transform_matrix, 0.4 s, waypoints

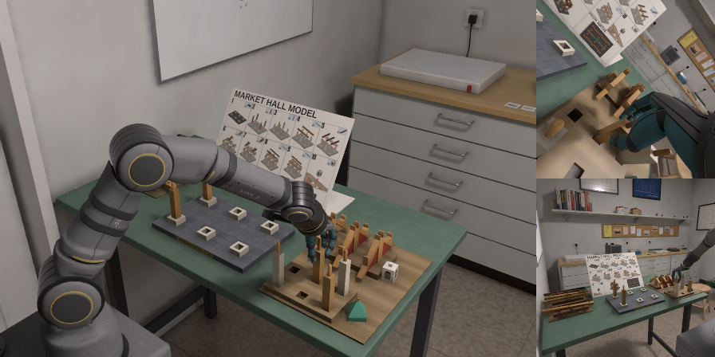R 527 -195 94, 0 -1 -100, 100 0 0, 27, tips 12 19 105, 17 59 105, 3 59 106. Base. Camera -295 -701 803, 69 54 -48, 62 -79 0
matrix: 0.002 1.000 -0.003 0.527 1.000 -0.002 -0.005 -0.195 -0.005 -0.003 -1.000 0.094; gripper: 0.027; thumb: 0.012 0.019 0.105; index: 0.017 0.059 0.105; middle: 0.003 0.059 0.106
base: 0.000 0.000 0.000

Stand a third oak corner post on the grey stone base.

matrix: 0.002 1.000 -0.004 0.527 1.000 -0.002 -0.003 -0.195 -0.003 -0.004 -1.000 0.093; gripper: 0.014; thumb: 0.012 0.027 0.105; index: 0.017 0.054 0.105; middle: 0.003 0.053 0.106
base: 0.000 0.000 0.001
